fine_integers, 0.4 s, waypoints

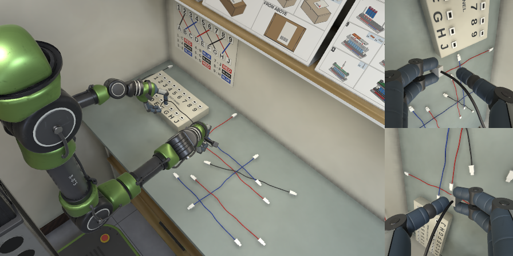R 591 -135 172, 48 16 -87, -82 -27 -50, 5, tips 0 -8 137, 12 14 142, -12 14 142. L 583 125 174, 48 -16 -86, 82 -26 50, 24, tips 0 19 143, 12 -23 145, -12 -21 145. Base. Camera 10 -735 1218, 43 49 -76, 76 -65 0
59065,-13542,17211,-21770,15725,-4234,477,0,-809,13695,1152,1405,14231,-1152,1351,14224,58265,12479,17355,21638,15831,4193,2366,0,1876,14272,1151,-2296,14518,-1152,-2105,14513,0,0,0

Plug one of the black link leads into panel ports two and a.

58664,-13509,17138,-21772,15724,-4230,4090,0,-2655,14558,1151,3016,14826,-1151,3058,14815,57941,12449,17384,21634,15829,4201,4008,0,2810,14496,1151,-2833,14704,-1151,-2947,14702,1,5,4
